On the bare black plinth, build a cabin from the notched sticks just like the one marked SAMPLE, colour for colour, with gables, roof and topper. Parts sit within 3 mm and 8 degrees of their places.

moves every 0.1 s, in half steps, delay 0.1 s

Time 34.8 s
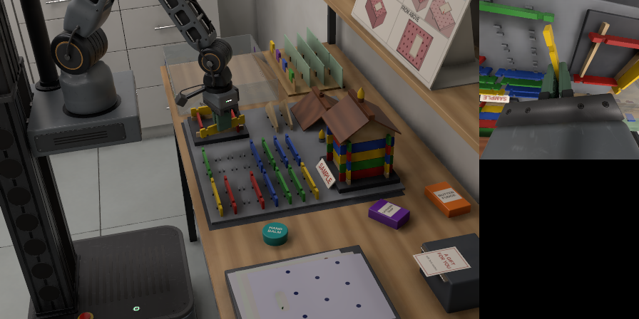C532 R472707617500600500460500592005e424588629

R490506549500532500500
R496510525500518500500
R500510509
R499506502
R500504500
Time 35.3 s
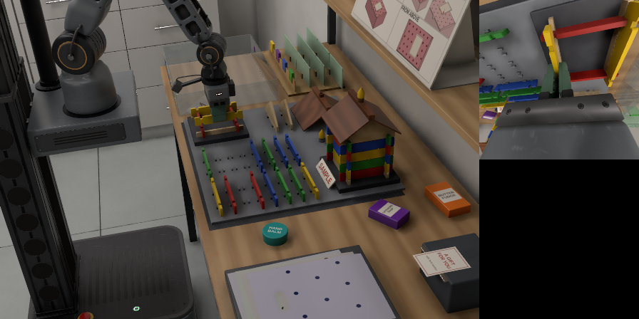C532 R470709626500600500480500598005e424588632

hold
R500502500
hold
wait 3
R500502500
R500506500
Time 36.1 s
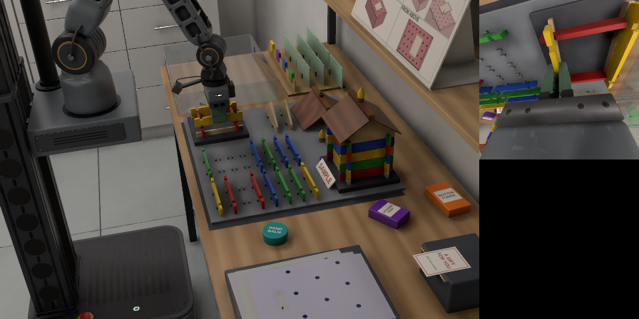C532 R470710626500600500480500598005e425588632

R500510500
R500510500
R500510500
R500510500
R500510500
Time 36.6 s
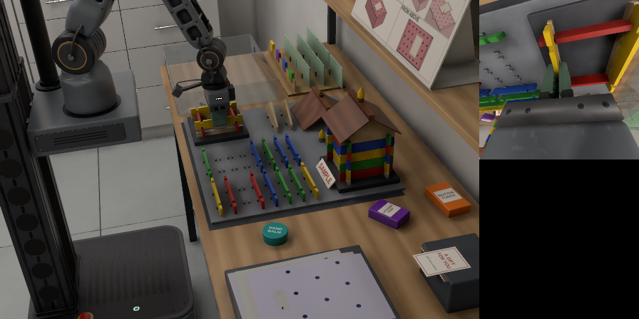C532 R470713626500600500480500598005e427589631

R500508500
R500508500
R502506501
hold
hold
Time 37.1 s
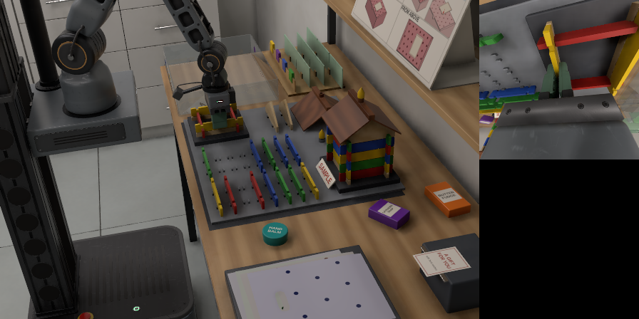C532 R470714626499600500480500598005e428590631

R500502500501502498517
hold
hold
hold
hold
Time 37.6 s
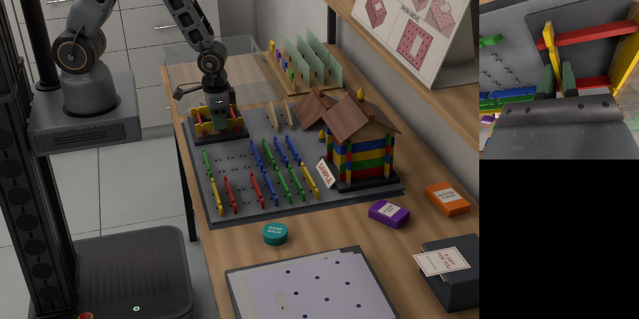C532 R470714626500600500480500598023e428590631

hold
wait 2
R500492500
R500480500500498500500
R500466496500494500500
R498458490500488500500
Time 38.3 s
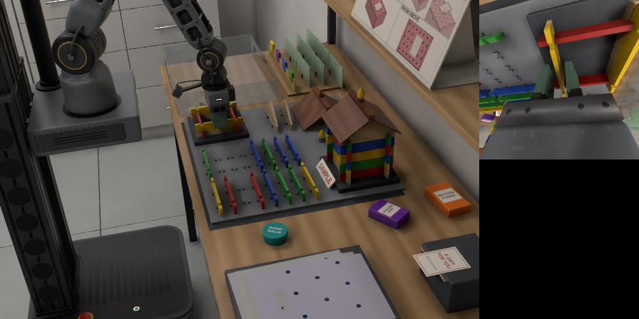C532 R470710625500600500478500598022e425588631

R494470477500472500500
R493486462500454500500
R491496448500440500500
R490500443499432502500
R489500440497428501500
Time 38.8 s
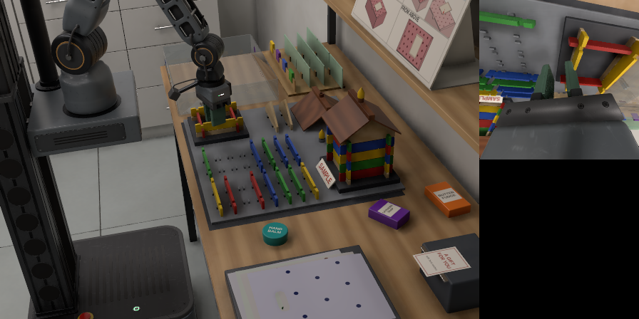C532 R468706615500600501439499579022e421586627

R490500438498426499500
R489500440498426499500
R489500440500426500500
R489500440499426502500
R488502442497428501500
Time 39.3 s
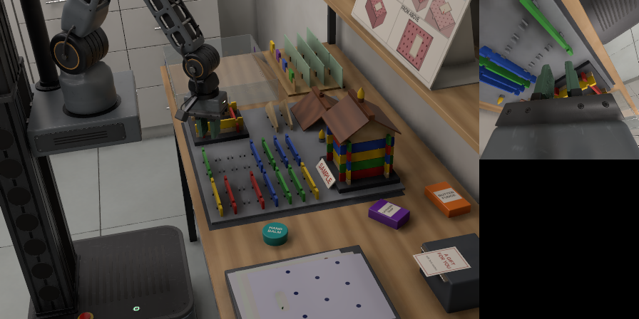C532 R464706598500600501402500522022e420587620

R489510447498436499500
R492518455500446500500
R495522470500464500500
R497520485498480499500
R498514495
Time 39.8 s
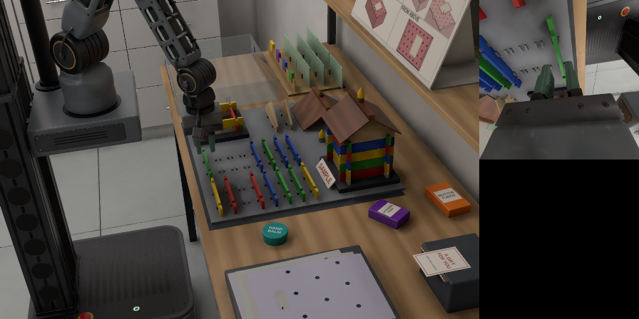C532 R462710589500600500402500480022e422590614

R498510499
R500506500
hold
hold
R500500500
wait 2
R500508500
R499518502
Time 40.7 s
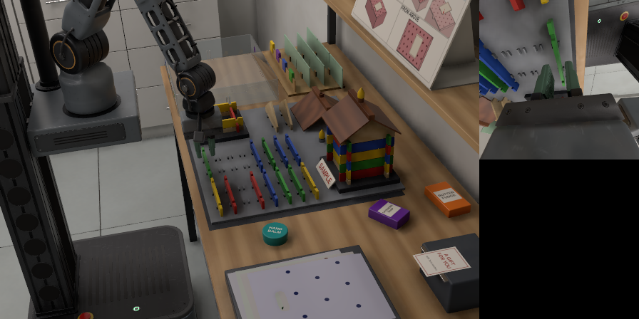C532 R462712588500600500402500480022e423591613

R501528503
R502532501
R500530500
R500524500500500500478
R500514500
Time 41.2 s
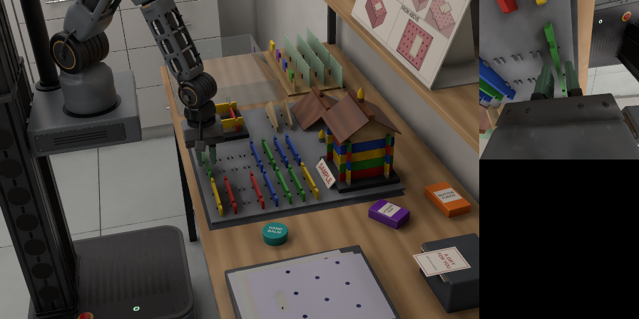C532 R462719589500600500402500480022e427595610

R500506500
hold
R500500500
hold
hold
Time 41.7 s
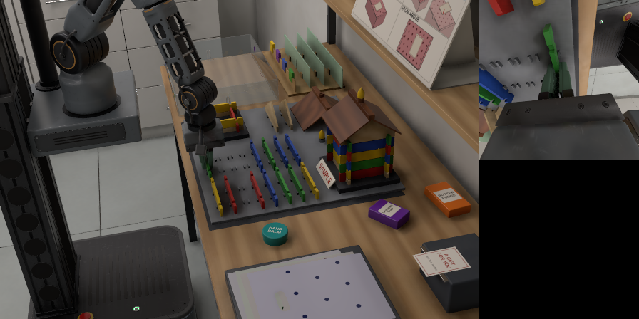C532 R462721589500600500402500480006e428596610

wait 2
R500492500
R500482500
R501458503
R502438513
R511432540
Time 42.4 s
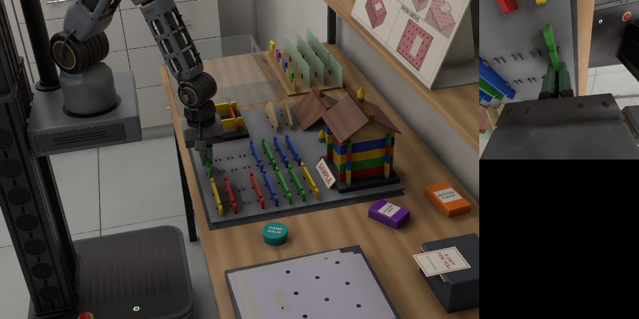C532 R463714589500600500402500480005e423591614

R522444570
R533468601
R538488622
R540498634
R540500634
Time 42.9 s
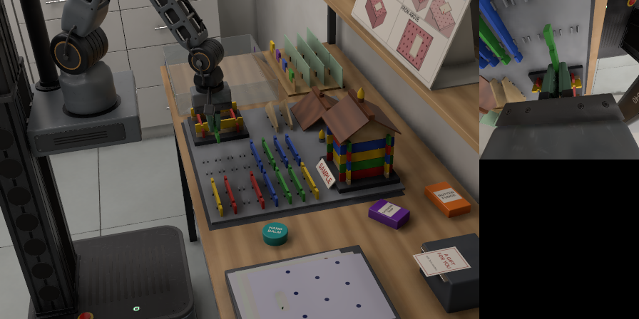C532 R470704613500600499402500480005e421586628

R538502622
R532502603
R522504570
R511508535
R505510512
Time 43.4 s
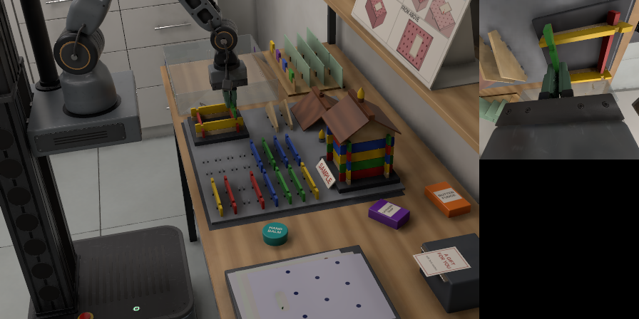C532 R478705639500600499402500480005e426588638

R503508504
hold
R500504500
hold
hold
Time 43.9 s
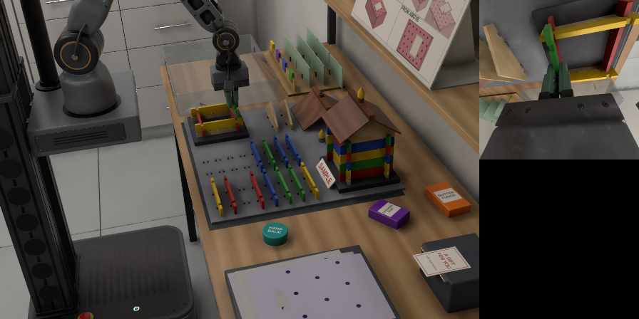C532 R479706640500600500402500480005e427589638

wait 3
R500502500
R500506500
R500510500
R500510500
R500510500
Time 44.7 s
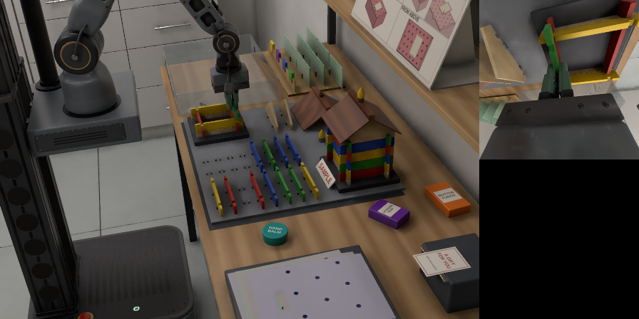C532 R479708640500600500402500480005e428590638

R500510500
R500510500
R500510500
R500508500
R502506501
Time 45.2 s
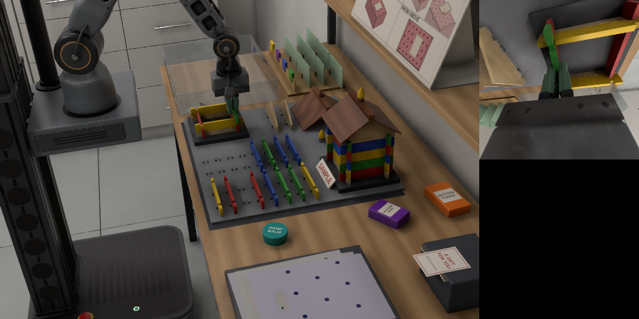C532 R479711640500600500402500480005e430591638

hold
hold
hold
R500500500
hold
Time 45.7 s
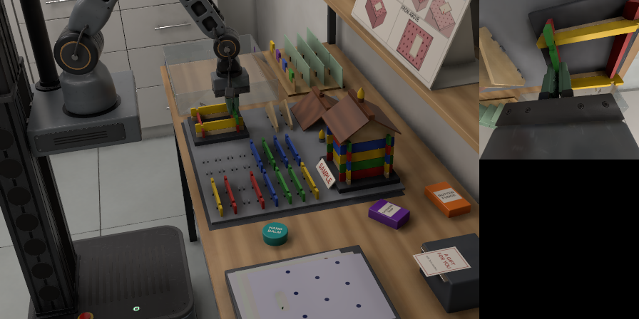C532 R479711640500600500402500480005e430591638

hold
hold
R500500500500500500517
hold
hold
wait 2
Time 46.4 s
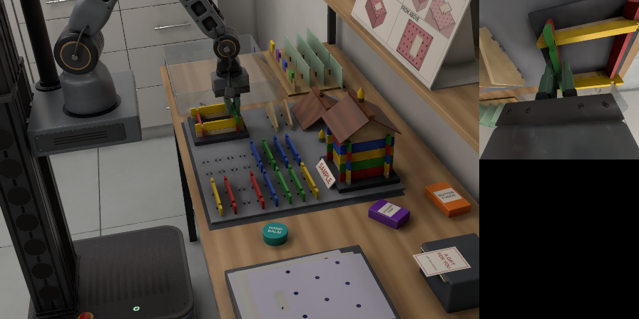C532 R479711640500600500402500480021e430591638

hold
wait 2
R500492500
R501482498
R507468488
R514460473
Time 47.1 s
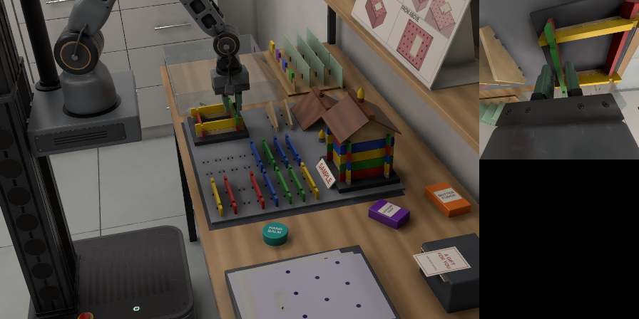C532 R479707639500600500402500480022e427590638

R527470449
R539488426
R549498411
R551500403
R552502401
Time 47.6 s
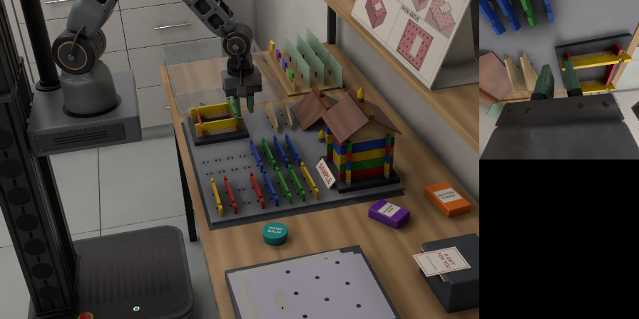C532 R490703619500600500402500480022e431593629

R552508401
R549524411
R539536426
R525534452
R513524475
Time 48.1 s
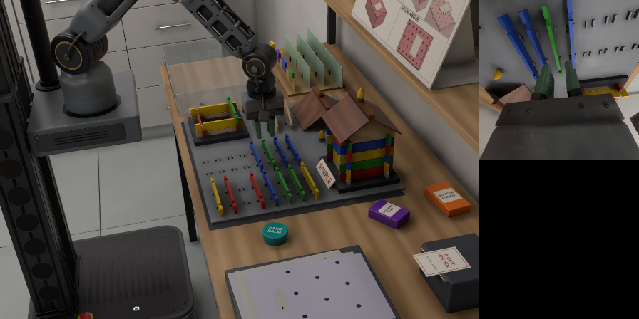C532 R501709598500600500402500480022e440603618

R506516492
R504510497
R500506500
hold
hold
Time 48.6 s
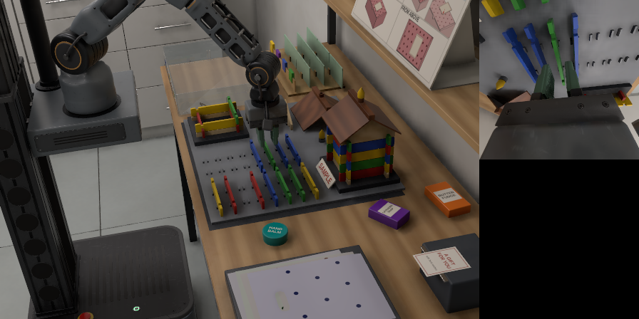C532 R501712596500600500402500480022e441605617

R500502500
hold
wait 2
R500508500
R502518501
R502528501
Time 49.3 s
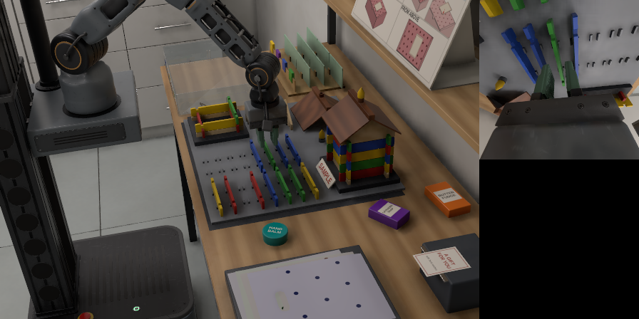C532 R501713596500600500402500480022e442606617

R499532502
R500530500500498500500
R500524500500498500478
R500514500
R500508500
